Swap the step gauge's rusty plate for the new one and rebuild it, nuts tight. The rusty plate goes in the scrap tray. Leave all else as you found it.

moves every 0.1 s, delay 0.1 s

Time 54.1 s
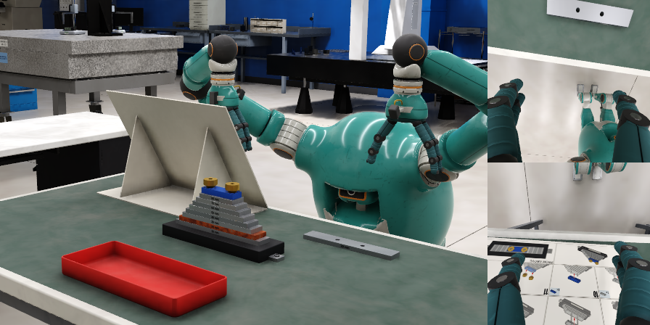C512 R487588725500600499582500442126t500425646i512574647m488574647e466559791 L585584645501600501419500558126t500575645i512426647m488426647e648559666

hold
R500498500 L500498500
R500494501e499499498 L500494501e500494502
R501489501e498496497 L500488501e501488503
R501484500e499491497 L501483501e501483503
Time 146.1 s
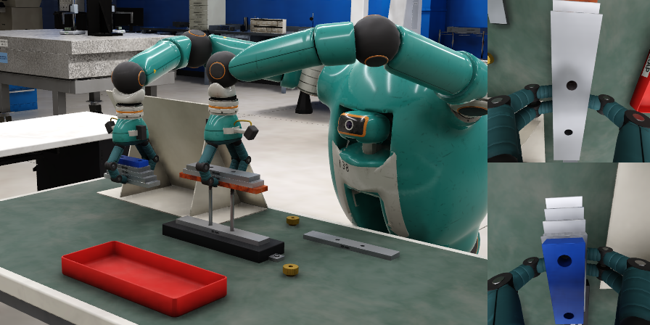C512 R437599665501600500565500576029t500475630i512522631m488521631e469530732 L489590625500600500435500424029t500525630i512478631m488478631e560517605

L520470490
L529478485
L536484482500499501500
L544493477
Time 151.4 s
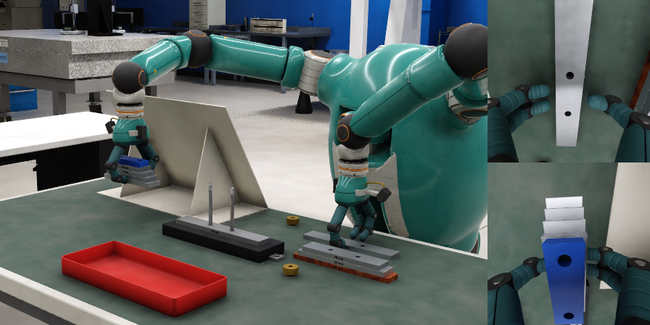C512 R437599665501600500565500576029t500475630i512522631m488521630e469530732 L555623621500600501435501424047t500533630i512468631m488468631e596520577

L501501500
R501495500
hold
Lt500497500i500504500m500504500
Lt500496500i500505500m500505500
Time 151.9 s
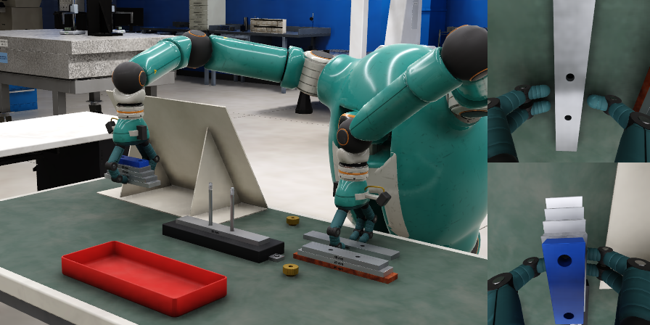C512 R437599665501600500565500576029t500475630i512522631m488521630e468530733 L555624622500600501435501424047t500533630i512468630m488469630e596521577

hold
Lt500494500i500505500m500505500
Li500505500m500505500
Lm500505500
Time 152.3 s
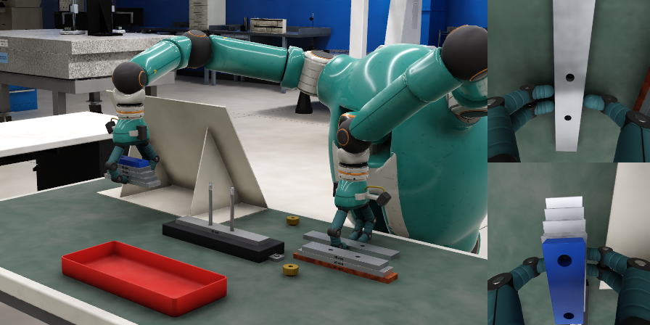C512 R437599665501600500565500576029t500475630i512522631m488521630e468530733 L555624621500600501435501424036t500527630i512474630m488474630e595521577

Lt500502500i500500501m500500501
Lt500493497i500506498m500506498
Lt500484492i500513494m500513494
Lt500478487i500519490m500519490
L501499500i500518491
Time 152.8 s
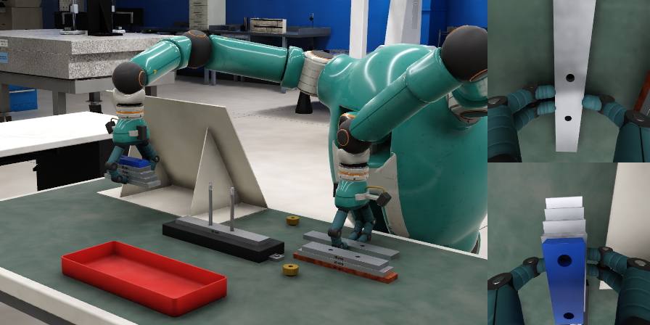C512 R437599665501600500565500576029t500475630i512522631m488521630e468530733 L555624621500600501435501424030t500525629i512477629m488477630e595521576

L501494500t500478488i500520492m500520491
L501488500t500478487i500519491
L500482500i500519491
L501479501
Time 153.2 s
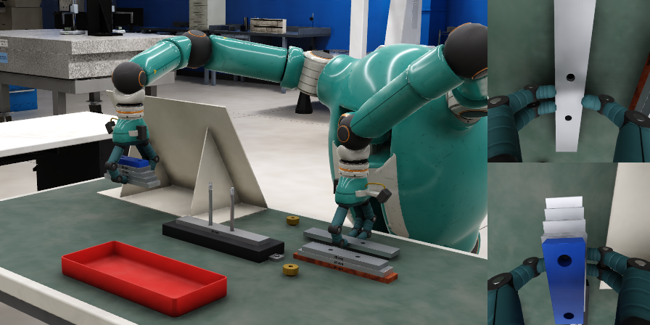C512 R437599665501600500565500576029t500475630i512522631m488521630e468530733 L555621621500600501435501424030t500524629i512478630m488478630e597520576

L500483501
hold
hold
hold
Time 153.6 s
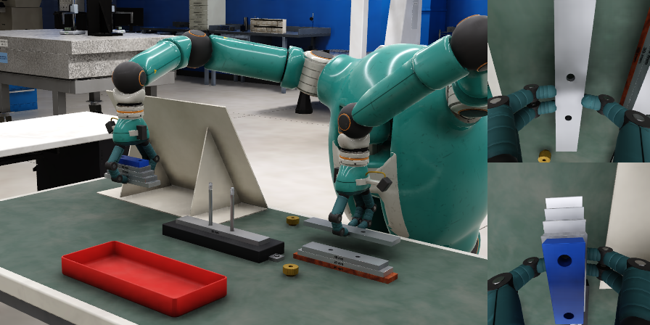C512 R437599665501600500565500576029t500475630i512522631m488521630e468530733 L555616621500600501435501424030t500524629i512478630m488478630e599516577

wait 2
L501499500
hold
L501499500
hold
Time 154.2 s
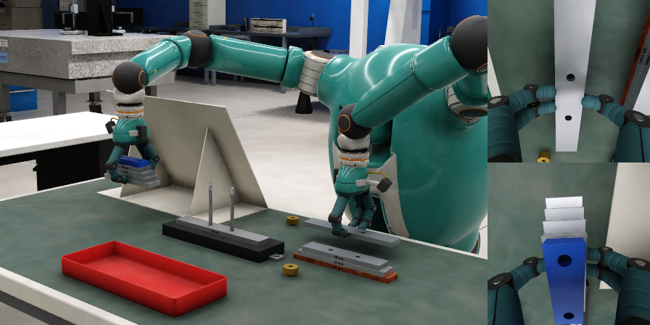C512 R437599665501600500565500576029t500475630i512522631m488521630e468530733 L555617621500600501435501424030t500524629i512478630m488478630e599517577

hold
L497489500
L491478501
L478467502e495481510
L467461502499500500500
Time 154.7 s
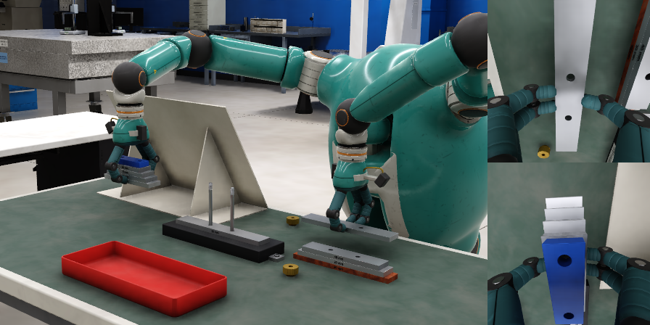C512 R437599665501600500565500576029t500475630i512522631m488521630e468530733 L553613621500600501435500424029t500524630i512478630m488478630e600515577

L456460503
L452464503
L449465503
L447468503
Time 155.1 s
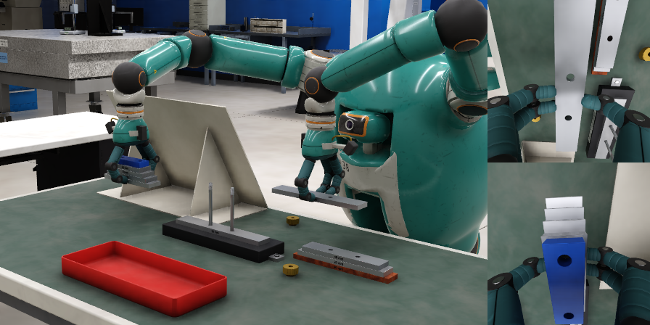C512 R437599665501600500565500576029t500475630i512522631m488521630e469530732 L535597622500600500435500424029t500524630i512478630m488478630e591508584

L445472503
L444476503
L445482503
L447489502499501501500
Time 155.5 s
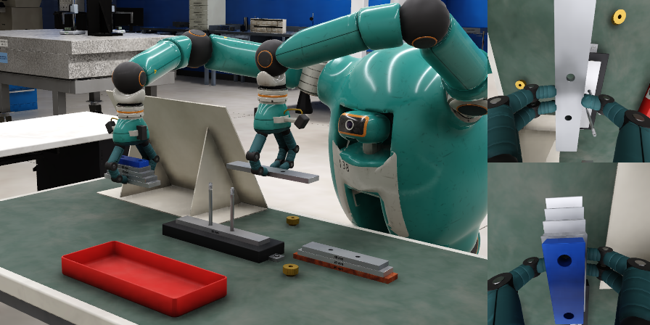C512 R437599665501600500565500576029t500475630i512522631m488521630e469530732 L511585624501600500435501424029t500524630i512478630m488478630e576508593

L456499501
L468509501
L481516500
L491517499
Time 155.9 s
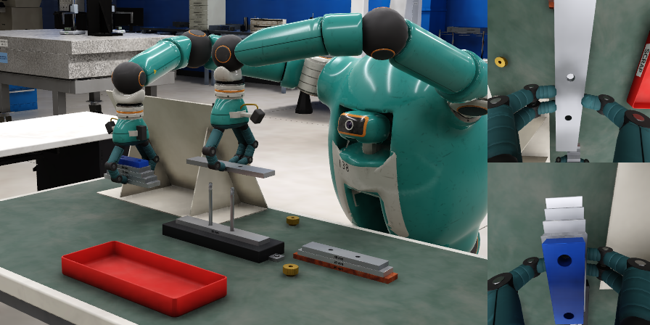C512 R437599665501600500565500576029t500475630i512522631m488521630e469530732 L491585626501600500434501425029t500524630i512478630m488478630e562515604

L497510499
hold
hold
hold
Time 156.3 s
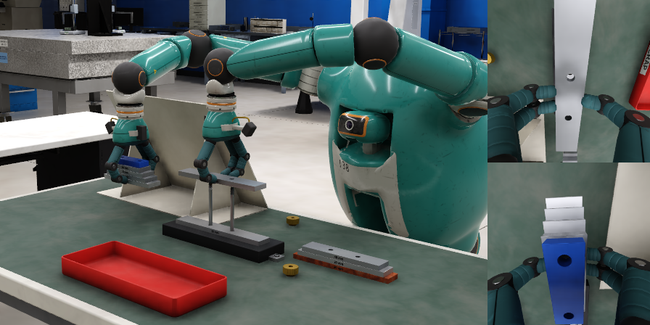C512 R437599665501600500565500576029t500475630i512522631m488521630e469530732 L488591626500600500434500425029t500524630i512478630m488478630e559518605

hold
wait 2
L502497500
hold
hold
